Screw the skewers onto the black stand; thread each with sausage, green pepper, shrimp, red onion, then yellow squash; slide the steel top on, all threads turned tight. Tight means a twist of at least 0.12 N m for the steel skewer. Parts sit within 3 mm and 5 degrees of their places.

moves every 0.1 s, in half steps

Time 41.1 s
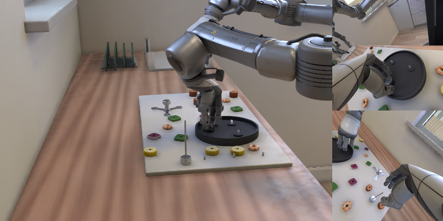C518 R525582615501600500411500454032t515527634i526575635m507575635r489544572e614552681 L526606534499600498462498408027t515471634i526428636m507429636r489454562e573550454

L504500497502392500500r500502508e528470408
L502496500502396500500i499499500m500499500r500501506e527438433
L502498498502404502500r500500504
L504500497502412502500r500500503e516472468
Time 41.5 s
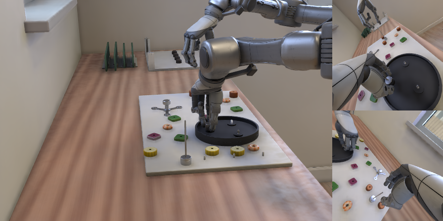C518 R525582615501600500411500454032t515527634i526575635m507575635r489544572e614553681 L526606535500600498533498405028t515471634i525427636m507427636r489456570e578539439

L504500499502414502500e509518476
L504500499504408501500
L504500499502402502500
L502498500500394502500
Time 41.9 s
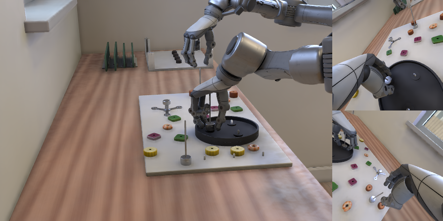C518 R525582615501600500411501454032t515527634i526575635m507575635r489544572e614553681 L526606535501600499585499447028t515471634i525427636m507427636r489456571e579544437

L502498500500388502500
L502500500500386502500e467516580
L502500498500388500500i500502500m500502500
L502498498498404500500t501497501i500505500m500505500
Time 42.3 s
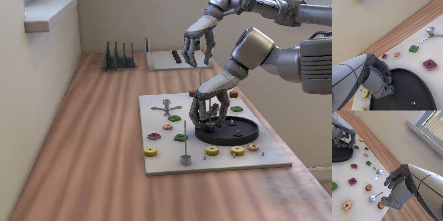C518 R525582615501600500411501454032t515527634i526575635m507575635r489544572e614553681 L526606535501600502597499524027t515471634i525428636m507428636r489456571e573548451

L502498498496426501500i500506500m500506500
L504498497498458500500t501496501i500506500m500506500
L504498497498484500500t501494500i500506500m500500499
Lt501496499i500501499
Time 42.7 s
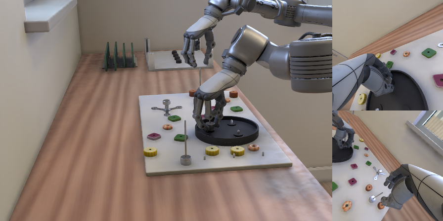C518 R525582615501600500411501454032t515527634i526575635m507575635r489544572e614553681 L526606535500600500587500549019t515468635i526433636m507432636r489456571e571550460

Lt501492497i499504498m500505498
L504500497500502500500t501484495i499508497m499510497r500500497
L502498498500518500500t502478492i498512496m499513495e502492487
L504498497502542500500t502478493m499511496r500500497
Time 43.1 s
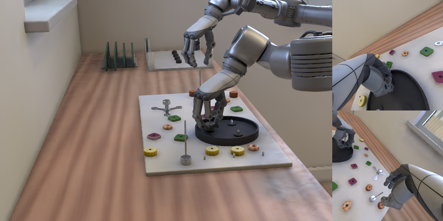C518 R525582615501600500411500454032t515527634i526575635m507575635r489544572e614553681 L526606535501600500591500541017t516467634i526434635m506434635r489456568e571549460

L504498497502572500500t502478493r500500497
L504498497502598500500t502479493r500500497e522492416
L504498497502610500500t502479493r500500497
Re496500499 L504498497502614502500t502479493r500499497e529486423
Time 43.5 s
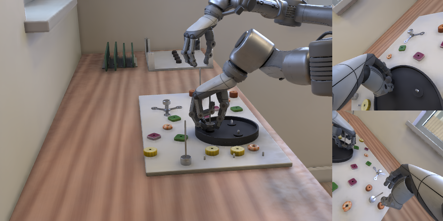C518 R525582615501600500411500454032t515527634i526575635m507575635r489544572e614553681 L526606535501600499596499473016t516466634i526433635m506433635r489456565e576547444

L504498497502612502500t501479493i498512496r500499497
L504500497502612500500t501479493r500499497e516462468
L502500498502602498500t501479493r500499497e507448493
L501498496502592500500t501479493
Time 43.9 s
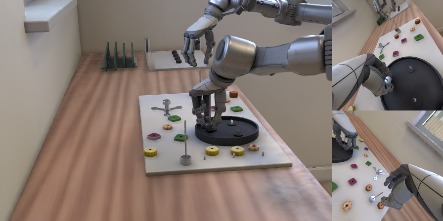C518 R525582615500600500411500454032t515527634i526575635m507575635r489544572e614552681 L526606535500600498550498414016t516466634i525433635m506434635r489454561e579539437

L500498498502586500500t501479493r500499498e491488524
L500498498502588498500t501479493
L502498498502592498500t501479493
L502498500502600498500t501479493
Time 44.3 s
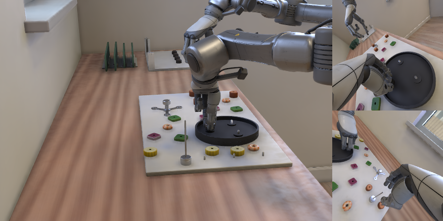C518 R525582615500600500411500454032t515527634i526575635m507575635r489544572e614552681 L526606535499600499488499401016t516466634i526433635m506434635r489454560e577542443

L502498500500608498500t501479493e466544601
L502498500500612498500t501479493
L502498500500614498500t501479493
L504498499500602498500t500479493e483504634
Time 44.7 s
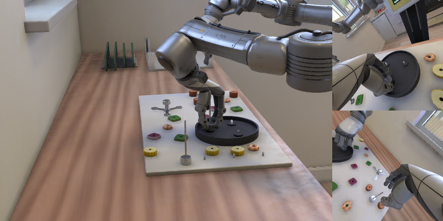C518 R525582615501600500411501454032t515527634i526575635m507575635r489544572e614552681 L526606535499600501420499440016t516466634i525433635m506434635r489454560e571549464

L504498499498580498500t500480493m500509496
L504498499498550498500t500490497i499505498m500504498
L504498499498522498500t500499500i500499500m500499500
Lt500501500
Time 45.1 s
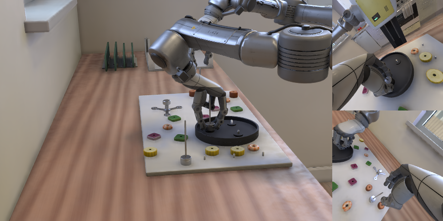C518 R525582615501600500411500454032t515527634i526575635m507575635r489544572e614552681 L526606535499600501406499466019t516467634i526432635m506433635r489454560e570548478

Li500499500m500499500
L504498499498486500500t500501500
L504498499500464500500i500498500m500498500
L504498497500434500500t499504500i500496500m500495500e504502428
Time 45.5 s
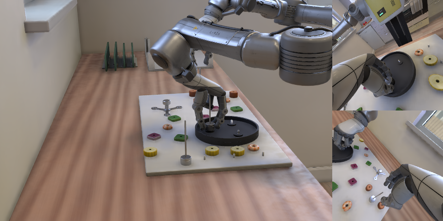C518 R525582615501600500411500454032t515527634i526575635m507575635r489544572e614552681 L526606535499600500413499450022t515469634i526431635m506431635r489454560e570549474

L504500497500406498500t499504499m500496500
L504498497500392500500t500503499r500501501e519488382
L504498497502388500500t500500499m500499500r500502505
L502498498502390500500t500499500r500501506e529460404
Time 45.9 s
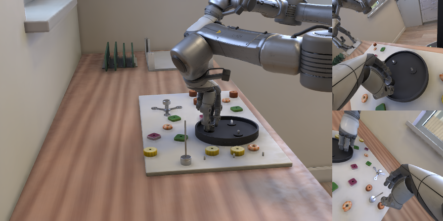C518 R525582615500600500411500454032t515527634i526575635m507575635r489544572e614552681 L526606535500600498473498404028t515472633i526428635m506428635r489455563e574545451

L502500498502398500500r500501506
L502498498502406502500r500501506e524418458
L502498498502414502500r500501505
L504498497502422500500r500501504e513464483
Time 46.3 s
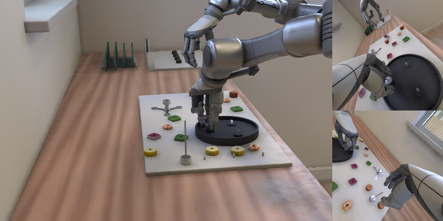C518 R525582615501600500411500454032t515527634i526575635m507575635r489544572e614552681 L526606535500600498538498408028t515471634i526428635m506427635r489456570e579530441

L506500499502422500500r500500502e505546473
L504502499502406500500e498588478
L502500498502390502500
L500498500500386502500
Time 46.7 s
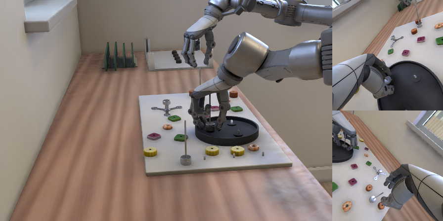C518 R525582615501600500411501454032t515527634i526575635m507575635r489544572e614552681 L526606535501600500589499454028t515471634i526428635m506427635r489457571e579541438

L500498500500386502500
L500498498498384502500e468516584
L501500496498392500500t500499501i500502500m500503500
L504498497498412500500t501497501i500505500m500505500e478508580
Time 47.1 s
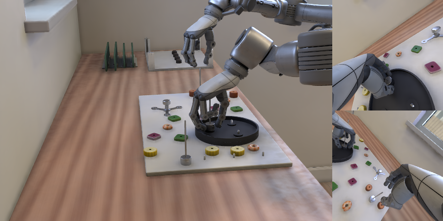C518 R525582615501600500411500454032t515527634i526575635m507575635r489544572e614552681 L526606535501600501595499530026t515471634i526428635m506429635r489457571e573545453

Re495512497 L504500497498438500500t501496500m500505500
L504498497498468500500t501494500i500505500m500505500
Lt501495500i500505500m501500500
Lt500499499i500501499m500502499
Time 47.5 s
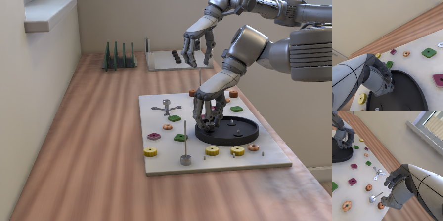C518 R525582615501600500411500454032t515527634i526575635m507575635r489544572e614553681 L526606535501600501587499549019t516468635i526433636m507431636r489457571e571545461

Lt501491497i499504498m500506497r500500499
L504500497500508500500t502483494i498508497m499510496r500500497
L504498497500528500500t502479493i498510497m499511495
L504498497500554500500t502480494i498510497r500500497
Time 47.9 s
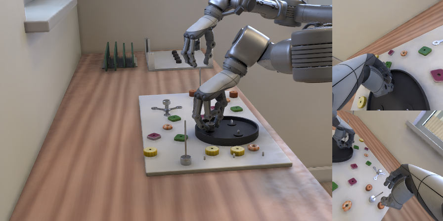C518 R525582615501600500411500454032t515527634i526575635m507575635r489544572e614553681 L526606535501600500593499537017t516466634i525433635m506433635r489456568e572545459

L501498496500584502500t502481494r500500497e518492427
L501498496502604502500t501481494m500510496r500500497
L503498495502614500500t501481493r500500497
L503498495502616500500t501480493r500499497e530484427
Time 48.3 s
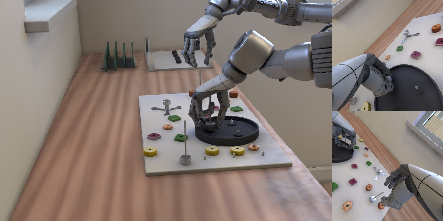C518 R525582615501600500411501454032t515527634i526575635m507575635r489544572e614552681 L526606535501600499593498464016t516466634i525433635m506433635r489456565e576543443

L501500496502616500500t501481494r500499497
L502500498502610500500t501481494r500499497e511444485
L501498496502596500500t501481494
L499498496502584502500t501481494r500499498
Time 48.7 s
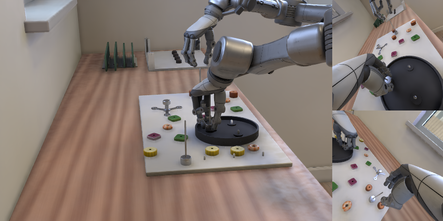C518 R525582615500600500411500454032t515527634i526575635m507575635r489544572e614553681 L526606535500600498545498411016t516466634i525433635m506433635r489455562e579533438

L499498496502582500500t501481494e489508525
L500498498502586500500t501481493r500498499
L500498498502590500500t501481494
L500498498502600498500t501481494
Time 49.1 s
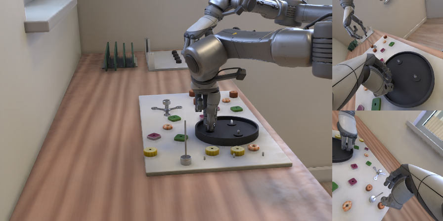C518 R525582615500600500411500454032t515527634i526575635m507575635r489544572e614553681 L526606534499600499484499401016t516465634i525433635m506433635r489453560e576539444

L500498500500608498500t500481494e466548605
L500498500500614498500t500481494
L502498500500614498500t500481494
L502498500500596498500t500481494e486506630
